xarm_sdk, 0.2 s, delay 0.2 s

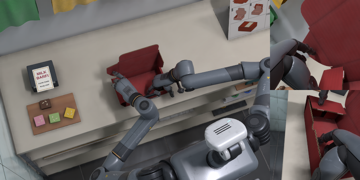R 456 -44 20, -25 2 -97, 59 80 -14, 71, tips 17 -12 122, 29 107 123, 6 44 75, -13 40 66. L 543 128 106, 48 10 -87, -81 -32 -48, 70, tips 16 12 122, 29 -105 123, 6 -44 75, -13 -40 66. Base. Camera -21 435 1779, 29 -20 -94, -42 -91 6
right.set_servo_cartesian([455.6, -43.8, 20.3, -171.9, -12.3, 142.1])
right.set_gripper_position(631)
right.move_thumb(17.4, -12.5, 121.6)
right.move_index(29.1, 106.6, 122.9)
right.move_middle(5.6, 44.1, 75.0)
right.move_ring(-13.1, 39.7, 66.4)
left.set_servo_cartesian([543.5, 127.6, 106.3, -151.0, -4.4, -70.9])
left.set_gripper_position(621)
left.move_thumb(15.7, 12.1, 122.0)
left.move_index(29.0, -105.4, 123.4)
left.move_middle(5.6, -43.5, 75.1)
left.move_ring(-13.1, -40.4, 66.4)
base.move(0.0, 0.0, 0.0)

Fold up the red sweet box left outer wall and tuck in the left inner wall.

right.set_servo_cartesian([449.7, -50.8, -2.7, -165.6, -12.1, 140.8])
right.set_gripper_position(502)
right.move_thumb(17.5, -12.5, 121.6)
right.move_index(27.5, 90.3, 126.6)
right.move_middle(5.6, 44.0, 74.2)
right.move_ring(-13.2, 39.1, 66.6)
left.set_servo_cartesian([544.5, 116.5, 81.5, -151.0, -5.0, -67.9])
left.set_gripper_position(636)
left.move_thumb(17.8, 13.2, 122.2)
left.move_index(29.3, -106.3, 123.4)
left.move_middle(5.6, -43.6, 75.4)
left.move_ring(-13.3, -40.8, 66.7)
